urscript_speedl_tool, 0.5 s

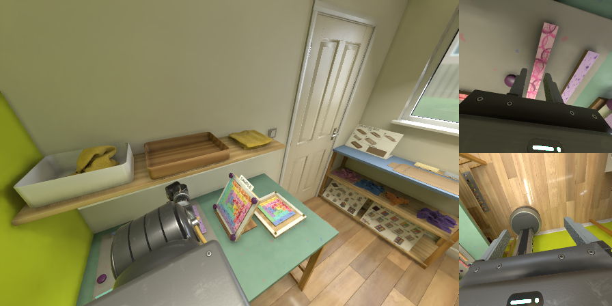R 492 395 -136, 0 100 0, 49 0 -87, 110. L -312 795 665, 0 100 0, 86 0 51, 35. Base. Head 61 28. Camera 849, 0 47 88, 100 0 0

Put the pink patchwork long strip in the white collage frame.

speedl(in_tool([0.000, 0.000, 0.000, 0.00, 0.00, 0.00]), a=5) # right
rq_move(0) # right
speedl(in_tool([-0.004, 0.012, 0.044, -0.01, 0.01, 0.02]), a=5) # left
rq_move(175) # left
set_base([0.000, 0.000, 0.000])
set_head([0.00, 0.00])
